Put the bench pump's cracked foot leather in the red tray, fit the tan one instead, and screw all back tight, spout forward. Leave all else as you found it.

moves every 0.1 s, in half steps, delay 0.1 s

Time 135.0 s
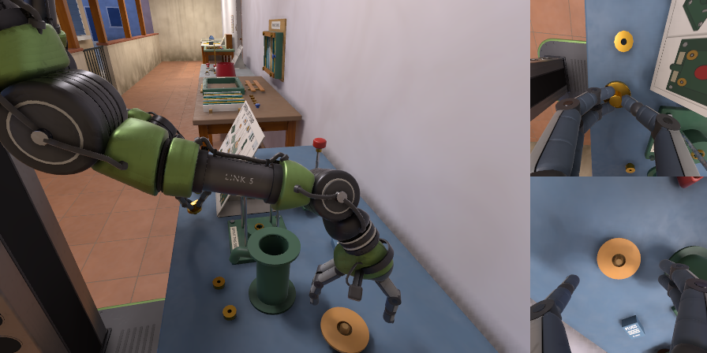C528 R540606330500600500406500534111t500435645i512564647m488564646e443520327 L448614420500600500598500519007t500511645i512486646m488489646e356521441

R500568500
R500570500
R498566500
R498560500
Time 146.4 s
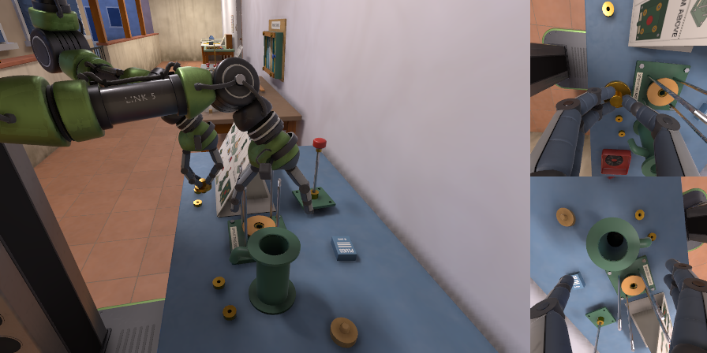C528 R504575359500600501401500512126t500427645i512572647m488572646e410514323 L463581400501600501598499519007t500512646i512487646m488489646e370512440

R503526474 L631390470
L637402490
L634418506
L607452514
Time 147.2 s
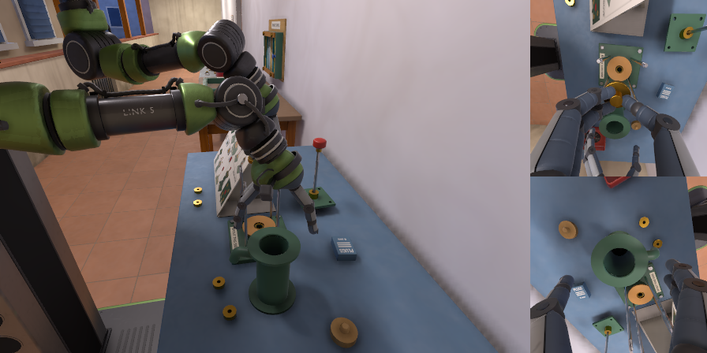C528 R506579354501600500401501516126t500427645i512572647m488572646e409514322 L497561398500600501598500518007t500512646i512487646m488489646e399513426

hold
hold
hold
hold
hold
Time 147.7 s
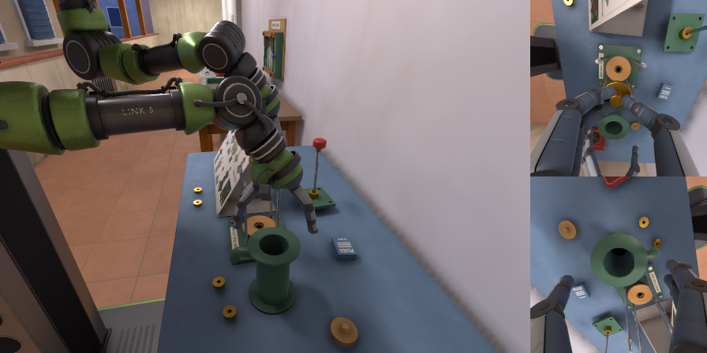C528 R505579354501600500401501516126t500427645i512572647m488572646e409514322 L497561398500600501598499518007t500512646i512487646m488489646e399513426

hold
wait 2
R498522500 L498542502
R498546498 L498588502
R498562498 L497626504
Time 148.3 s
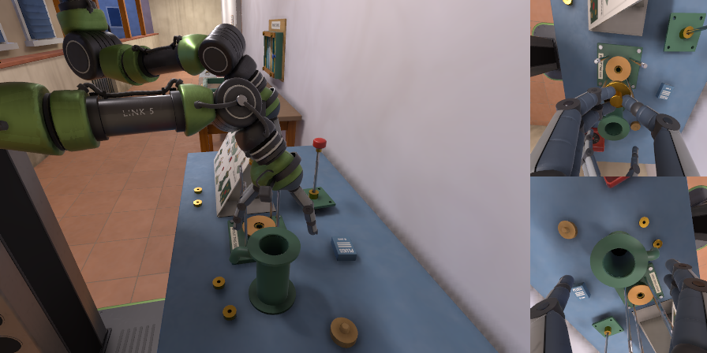C528 R505581354501600500401501516126t500427645i512572647m488572646e409514322 L497564398500600501598499518007t500512646i512487646m488489646e399513426

R498564498 L497638504
R498560500 L497642504
R498554500 L498640502
R498536500500500500500 L498630502
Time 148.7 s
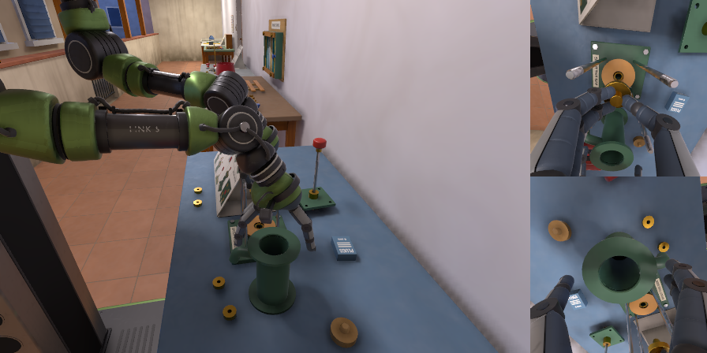C528 R506591353500600500401500516126t500427645i512572647m488572646e411514323 L497587398500600501598500519007t500512646i512487646m488489646e400513425

L496616501
R498506500 L498588502
L496564499
L498546500
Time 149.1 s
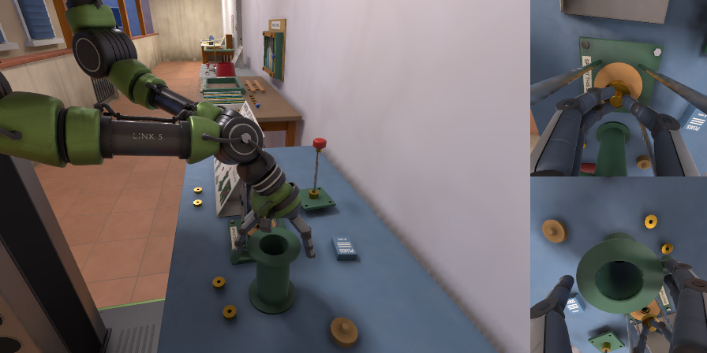C528 R506595353500600500401500516126t500427645i512572647m488572646e412514324 L497605399500600501598500519007t500512646i512487646m488489646e406511423

L496538499
L498524500
hold
hold
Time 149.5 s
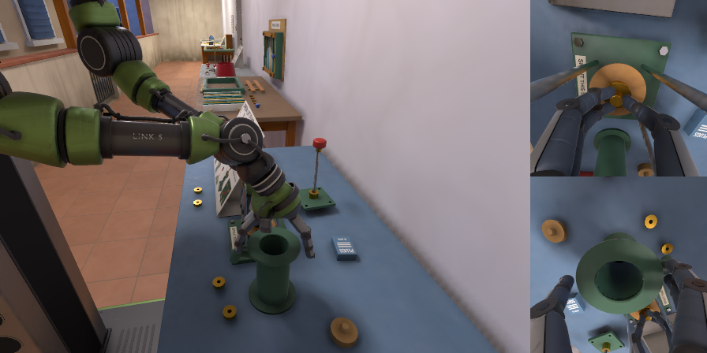C528 R506595353500600500401500516126t500427645i512572647m488572646e412514324 L497611398501600501598499518007t500512645i512487646m488489646e410510421

hold
hold
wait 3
R498498502
hold
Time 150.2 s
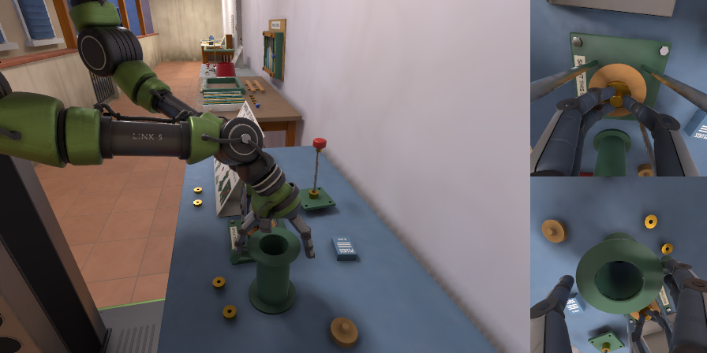C528 R506595353500600500401500516126t500427645i512572647m488572646e412514324 L497611398501600501598499518007t500512646i512487646m488489646e411510421

hold
Rt500509500i500492500m500491500 L496500501t500493497i500506498m500504498
Rt500513500i500488500m500487500 Lt500499500i500501500m500501500
Rt500512500i500489500m500488500 Lt500501500i500498500m500498500
Rt500512500i500489500m500488500 Lt500502500i500497500m500497500
Rt500502500i500489500m500488500 Lt500503500i500496500m500496500
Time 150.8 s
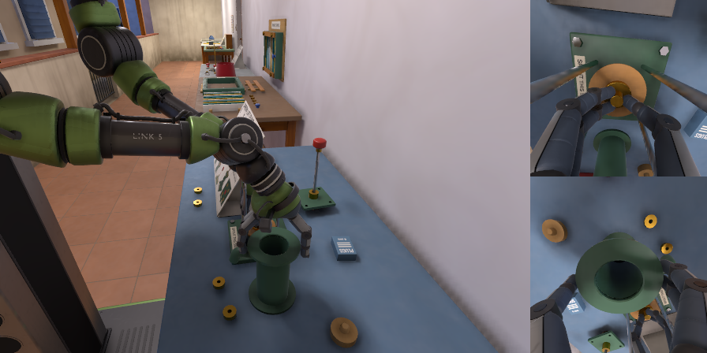C528 R505595354500600500401500516104t500439645i512560647m488560647e412514324 L497612398501600501598499518009t500514646i512487646m488489646e411510421

Rt500501500i500501500m500499500 Lt500508499i500492500m500492500
R500498502t500516501i500492501m500490501 Lt500512499i500491500m500490500
Rt500533500i500481501m500479501 Li500494500
Rt500542497i500470500m500469500 Lt500504500
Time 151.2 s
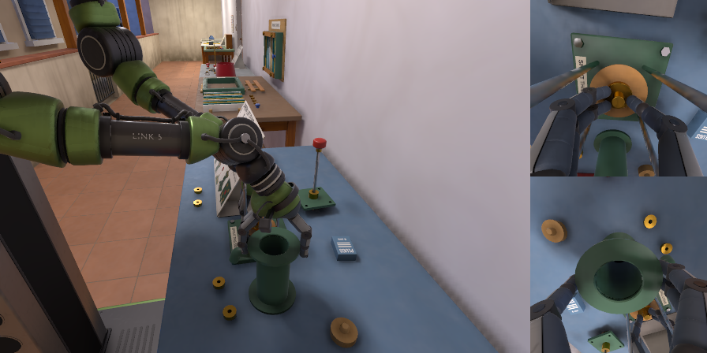C528 R505595354500600500401500516100t500440645i512557647m488557646e412514324 L497612398500600501598499519025t500522645i512479646m488481646e411510421

Li500499500
Rm500468499 Lt500499500
Lt500499500
L498468502
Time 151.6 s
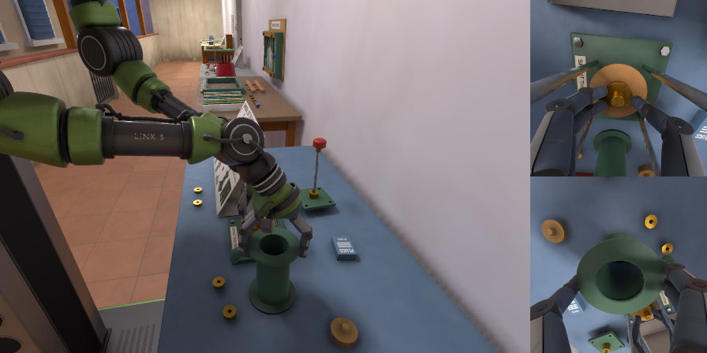C528 R506595353500600500401500516096t500444645i512557647m488557646e412514324 L497612398500600501598500519033t500526645i512476646m488477646e411510421

L498414502
L498364502
L496334501
L494322499
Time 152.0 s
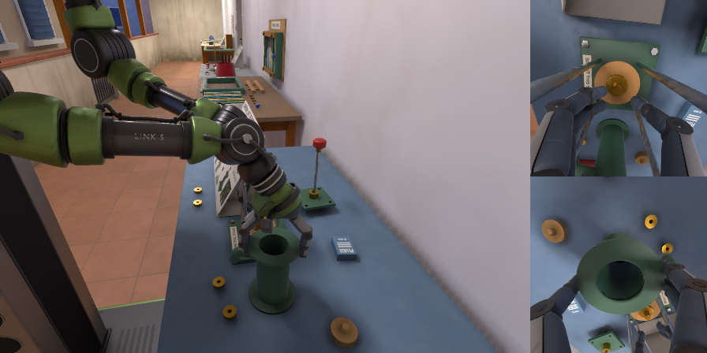C528 R506595353500600500401500516096t500444645i512557647m488557646e412514324 L497594398501600501598499519032t500525645i512476646m488476646e402512425

L494320499500502502500
R496484501 L494348499
R496462501 L496402501
R496450501
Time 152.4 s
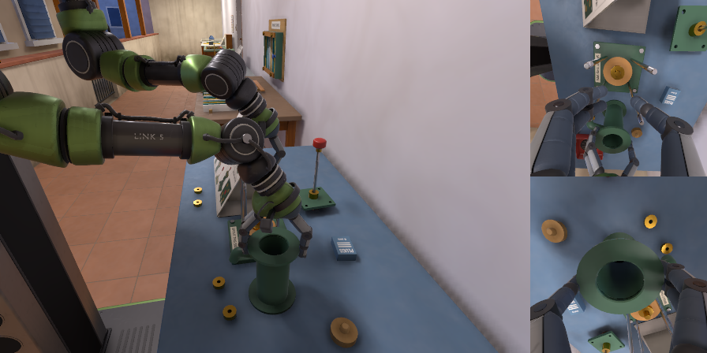C528 R505595353500600500401500516096t500444645i512556647m488557646e412514324 L497571398501600500598499518032t500525645i512476646m488476646e399513426

R499452504 L496482501
R501464504
R500466502
R500472502
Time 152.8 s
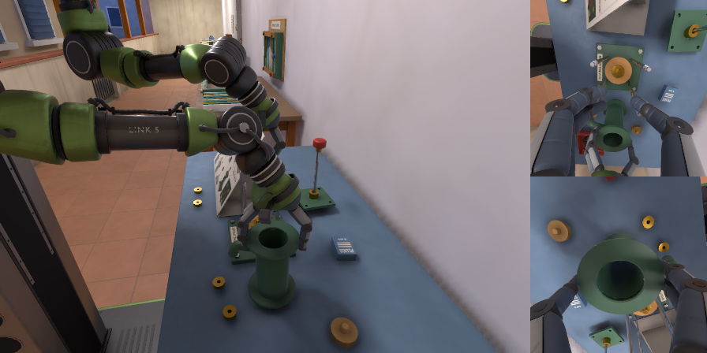C528 R505590354500600500401500516096t500444645i512556647m488557646e410514323 L497568398500600500598500518032t500525645i512476646m488476646e398513426

hold
hold
hold
R497446504 L528484532500490500500t500509500i500491500m500491500
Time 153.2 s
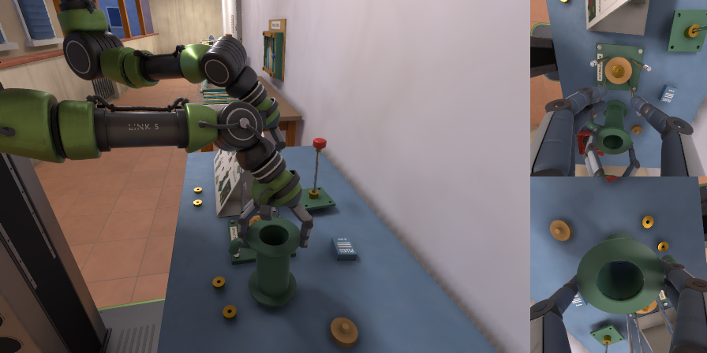C528 R506589354501600500401501516096t500444645i512556647m488557646e410514323 L497568398500600501598500518032t500525645i512476646m488476646e399513426

R497402505 L560470566500482500500t500512500i500488500m500488500
R498360512 L594462599500476500500
R498342520500496502500 L610464617500474498500m500494500
R495332534502490502500 L618466627500474498500
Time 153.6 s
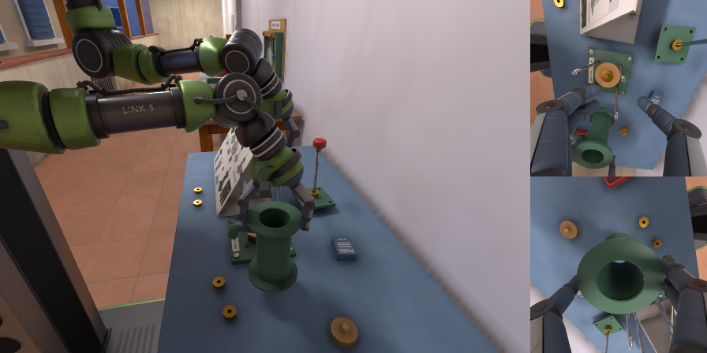C528 R506575354501600500401501516096t500444645i512556647m488557646e409514322 L507564408500600500596500527054t500536645i512466646m488466646e405512425

R492330547502486502500 L622464632500474498500
R487334563502482502500 L622462632500474498500
R482344578500480502500 L618464629500474498500
R478360597500478500500 L598482606500476498500
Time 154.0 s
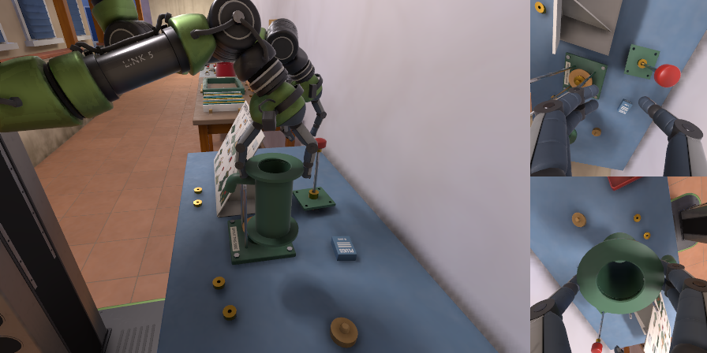C528 R505548363500600500400500507096t500444645i512556647m488557646e413514324 L530558431500600500591500542056t500537645i512465646m488464646e427505428

R474376615500476500500 L573504581502480498500
R468400632502474502500 L541512549
R466424642502474502500
R466458634502474502500 L502502509500496498500
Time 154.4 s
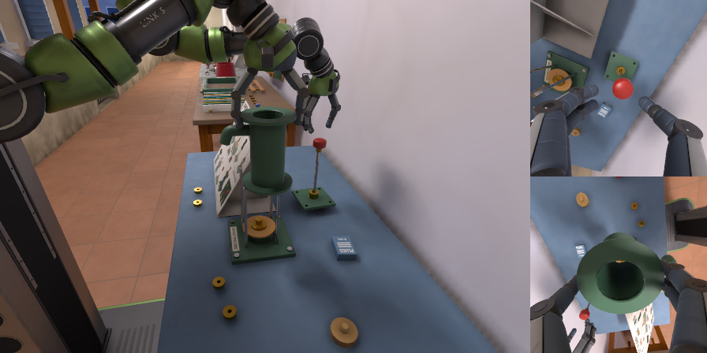C528 R501533380501600500400501495096t500444645i512556647m488557646e419513330 L539559442500600500587500550056t500537645i512465646m488464646e437500431

R468488616502476502500
R478512577502482500500
R487528540
R495524513
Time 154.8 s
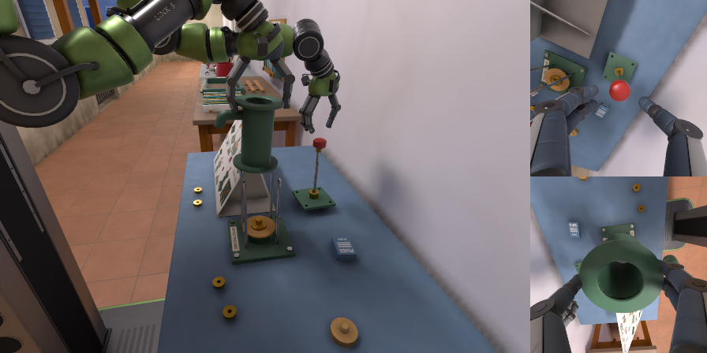C528 R497533398501600500402501483096t500443645i512556647m488557646e424512337 L540560443500600500586500551056t500537645i512465646m488464646e438499431

hold
L496496497
hold
R498488500500500502500
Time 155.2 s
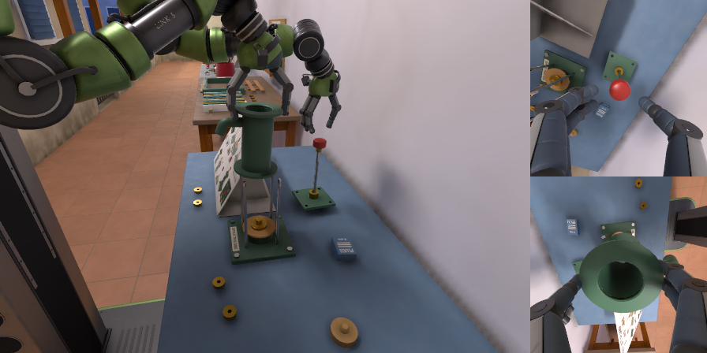C528 R497537399501600500402501482096t500443645i512556647m488557646e423512337 L540560442500600500586500551056t500537645i512465646m488464646e438499431

hold
hold
hold
hold
hold
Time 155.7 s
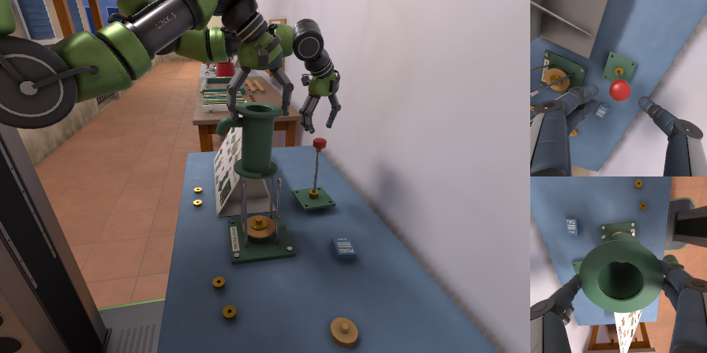C528 R497537399500600500402500481096t500443645i512556647m488557646e423512337 L540560442500600500586500551056t500537645i512465646m488464646e437499431

R495486497 L496496497
hold
L496496497
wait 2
R496484497500500498500 L503520496
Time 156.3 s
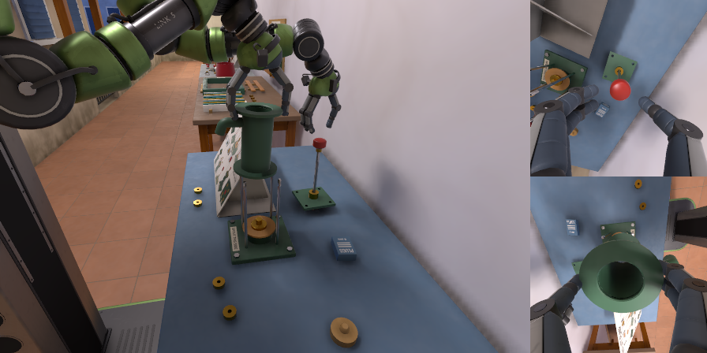C528 R497537398500600500402500481096t500443645i512556647m488557646e423512337 L540559442500600500586500551056t500537645i512465646m488464646e437499431

R496484497501500496500 L508546493
R496482497502500492500 L506564493
R499482496502500492500 L501564494
L498544498
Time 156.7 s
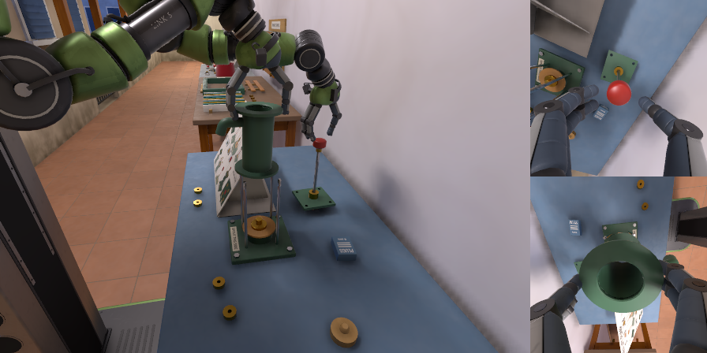C528 R497537398504600500402504481096t500443645i512556647m488557646e422512336 L541567441500600500586500551056t500537645i512465646m488464646e440498431

R496486497 L496524499
hold
R496486499500500500500
R496486499
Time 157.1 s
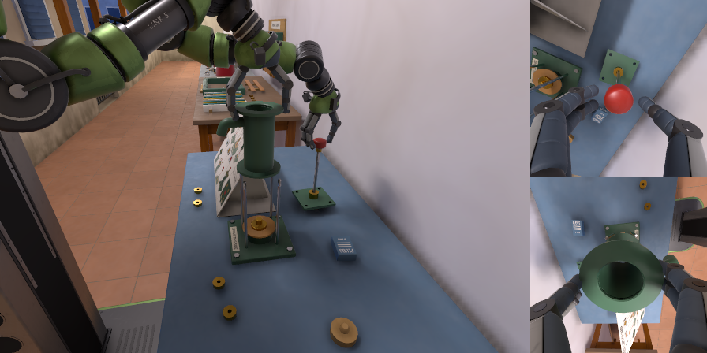C528 R497536398506600501402506481096t500443645i512556647m488557646e421512335 L541571441500600500586500551056t500537645i512465646m488464646e441497431

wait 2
R498492500 Lt500492500i500508500m500508500
R498498500 Lt500488500i500512500m500512500
R498502500 Lt500488500i500512500m500512500
R498506500 Lt500488500i500512500m500512500
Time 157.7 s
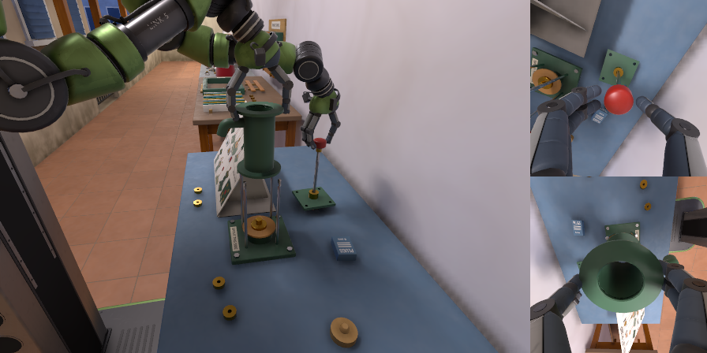C528 R498537398506600500402506481096t500443645i512556647m488557646e421512335 L541571441500600500586500551044t500531645i512470647m488470647e441497431

R496506499 Lt500493498i500505499m500505499
R496506499 Lt500481492i500513495m500512495
R496502499500500500500 Lt500470485i500522491m500521491
L496492499t500469484i500524490m500523490
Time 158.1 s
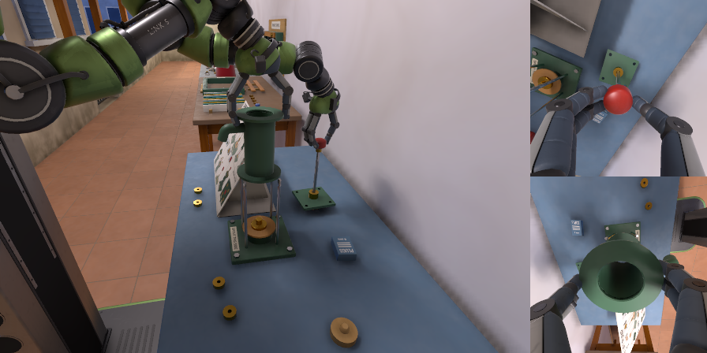C528 R498540398506600500402506482096t500443645i512556647m488557646e420512334 L541572441500600500586500551031t500524645i512477647m488477646e441497431

L496470499t500469485i500527489m500526490
L496450499
L500448498
L498458498
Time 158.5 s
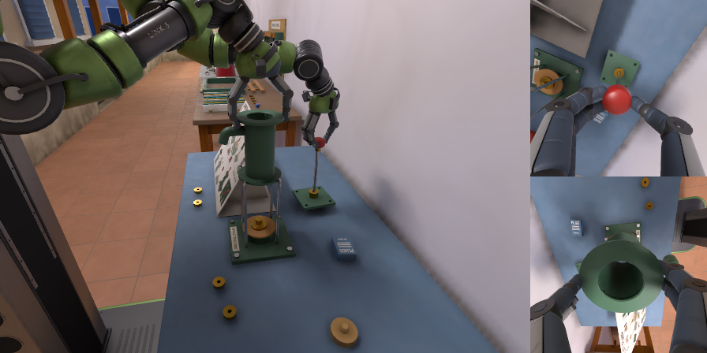C528 R498541398506600500402506482096t500443645i512556647m488557646e420513334 L541569441500600500586500551029t500523644i512476646m488477646e440498431

L496468497
hold
hold
hold
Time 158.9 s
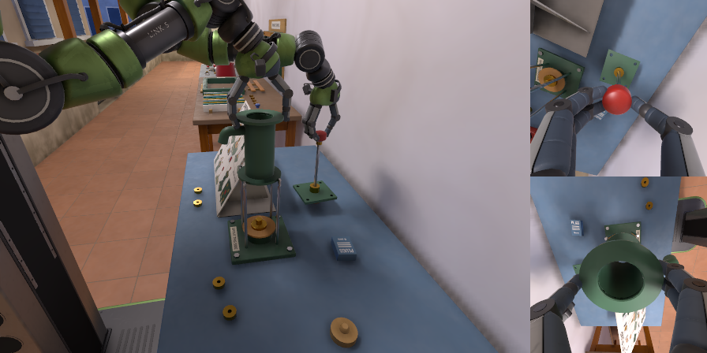C528 R498541398506600500402506482096t500443645i512556647m488557646e420513334 L541565441500600500586500551029t500523644i512476646m488477646e439498431

hold
hold
hold
hold
R495490497
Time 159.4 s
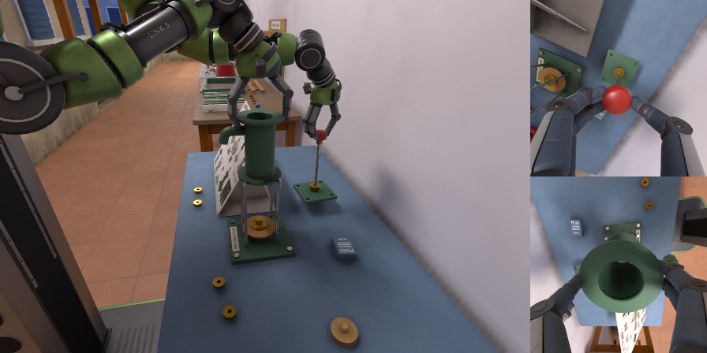C528 R498541398506600500402506482096t500443645i512556647m488557646e420513334 L541565441500600500586500551029t500523644i512476646m488477646e439498431

R495496497
R495500497
R494500499
R494500499
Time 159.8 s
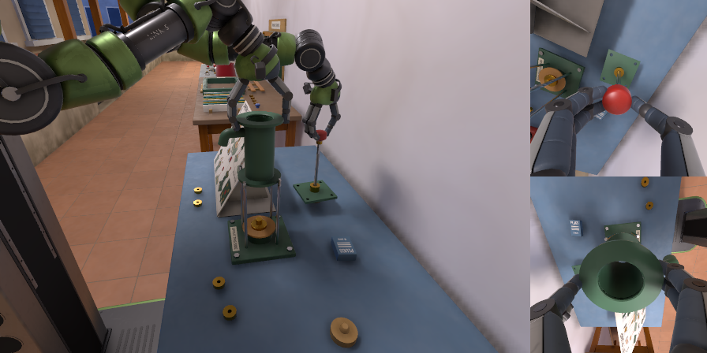C528 R498543398506600500402506482096t500443645i512556647m488557646e420513334 L541565441500600500586500551029t500523644i512476646m488477646e439498431

R494500499
R495502497
R495502497
R496498497
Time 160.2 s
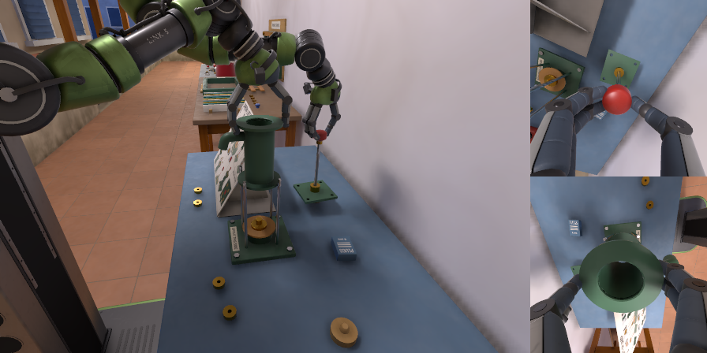C528 R497545398506600500402506482096t500443645i512556647m488557646e419513333 L541565441500600500586500551029t500523644i512476646m488477646e439498431

R496494499
hold
hold
hold
hold
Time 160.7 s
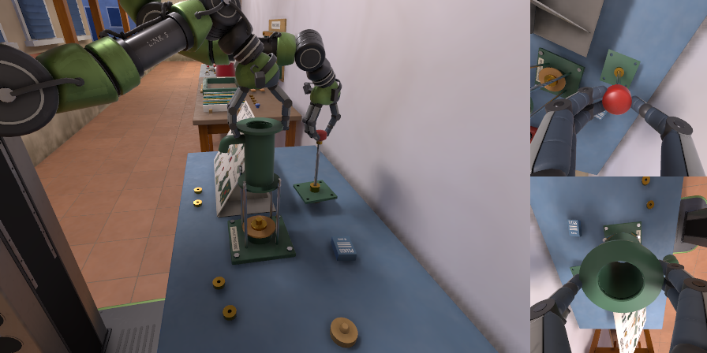C528 R498546398506600500402506482096t500443645i512556647m488557646e419513333 L541565441500600500586500551029t500523644i512476646m488477646e439498431

hold
R496502499
R496524499
R495564497 Lt500470486i500528488m500526489
R495596497
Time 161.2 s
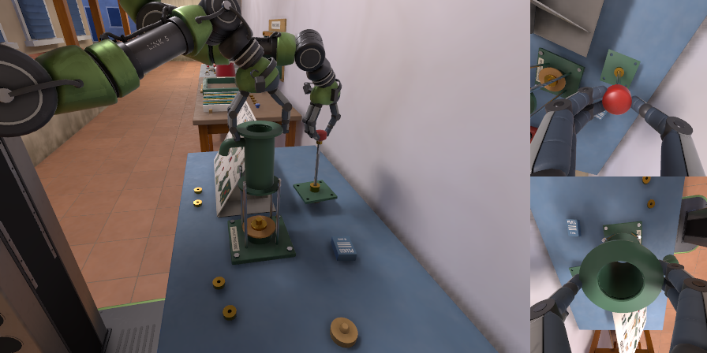C528 R498550398506600500402506482096t500444645i512556647m488557646e419513333 L541565441500600500586500551029t500523644i512476646m488477646e439498431

R495614497
R495616497
R495594497
R495568497
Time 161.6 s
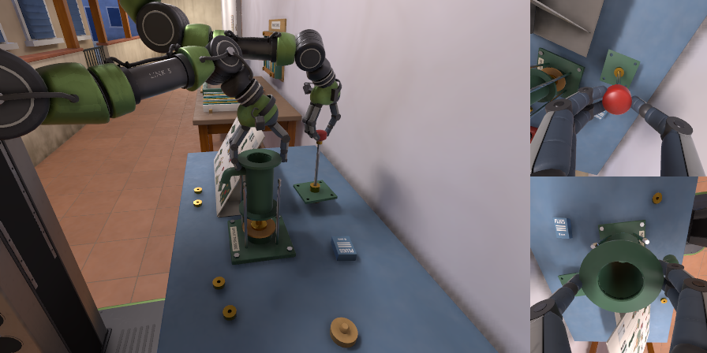C528 R498569398506600500402506482096t500443645i512556647m488557646e417513331 L541565441500600500586500551029t500523644i512477646m488477646e439498431

R494542499
R494528499
R494522499
R496518499
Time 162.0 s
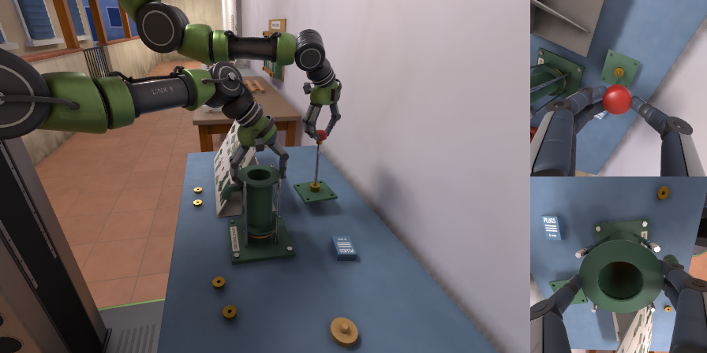C528 R497579398506600500402506482096t500444645i512556647m488557646e417513331 L541565441500600500586500551029t500523644i512477646m488477646e439498431

R496508499
hold
hold
hold
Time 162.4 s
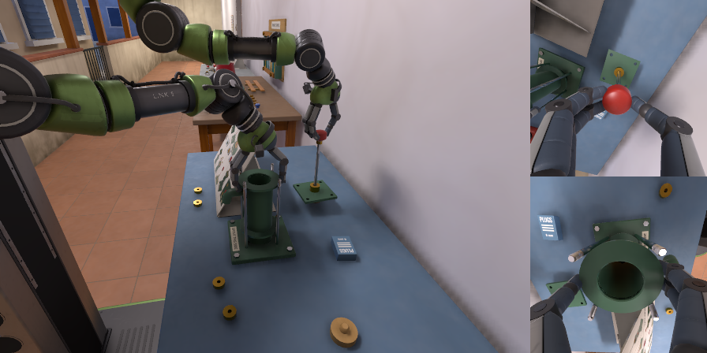C528 R497582398506600500402506482096t500444645i512556647m488557646e418513332 L541565441500600500586500551029t500523644i512477646m488477646e439498431

R496504499500500500500t500530499i500478501m500476501
Rt500510501i500493501m500492501
Rt500499500i500501500m500501500
Rt500498500i500502500m500502500
Rt500497500i500503500m500502500
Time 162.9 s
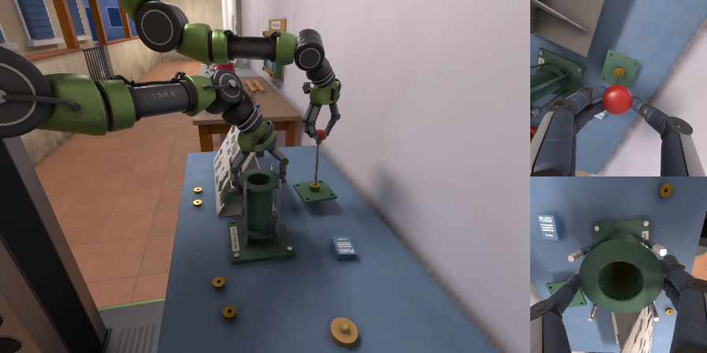C528 R497582398506600500402506481101t500441645i512558647m488560646e418513332 L541565441500600500586500551029t500523644i512477646m488477646e440498431

Rt500496500i500503501m500503501
R495502497t500488500i500512500m500511500
Rt500488500i500513500m500514500
Ri500515498m500509500
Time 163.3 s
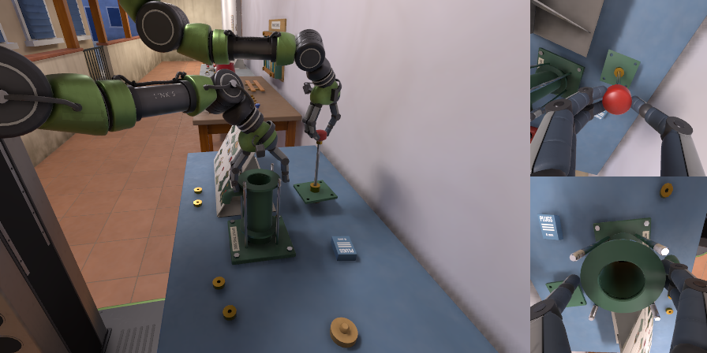C528 R498582398506600500402506481123t500430645i512569647m488571646e418513332 L541565441500600500586500551029t500523644i512477646m488477646e440498431

Ri500511498m500501500
R495496497i500505499
R496470497i500496501m500498500
R496442497i500493501m500499500
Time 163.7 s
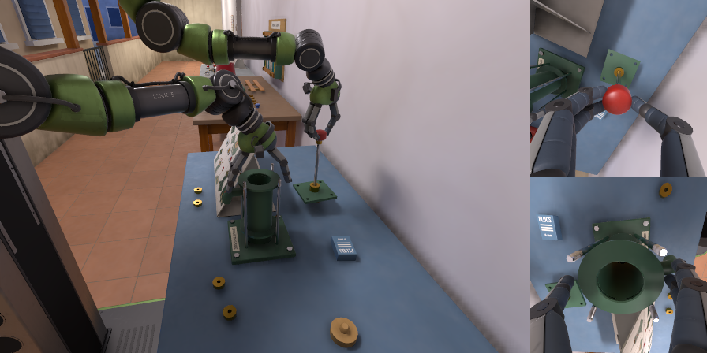C528 R497581398506600500402506482126t500427645i512577646m488572646e418513332 L541565441500600500586500551029t500523644i512477646m488477646e439498431

R496420497i500494501
R496414497
R496436499
R496462499 Lt500471487m500527489
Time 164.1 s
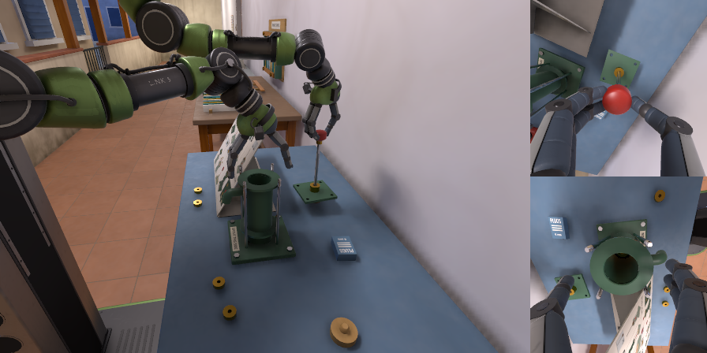C528 R497570398506600501402506482126t500427645i512572646m488571646e417513331 L541565441500600500586500551029t500523644i512477646m488477646e440498431

hold
hold
hold
hold
R495504454500518500500t500505500i500495500m500495500 L499456496
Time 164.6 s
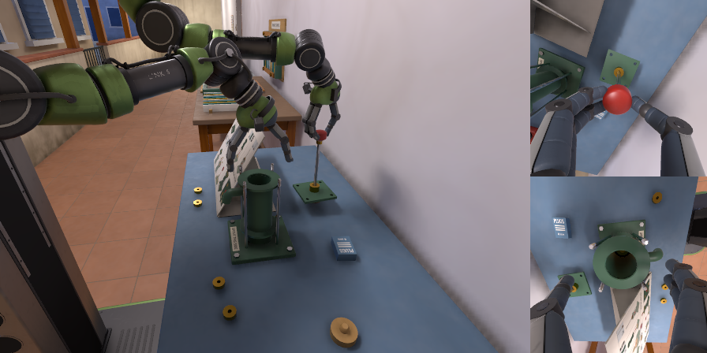C528 R497567398506600500402506482126t500427645i512572646m488571646e417513331 L541565441500600500586500551029t500523644i512477646m488478646e440498431

R493514407500534502500t500513500i500488500m500487500 L497420493
R487536365501544504500t500512500i500488500m500488500 L497386487500502500500
R479556346501546504500t500512500i500489500m500488500 L493370482
R470574340499546504500t500512500i500489500m500488500 L489364473
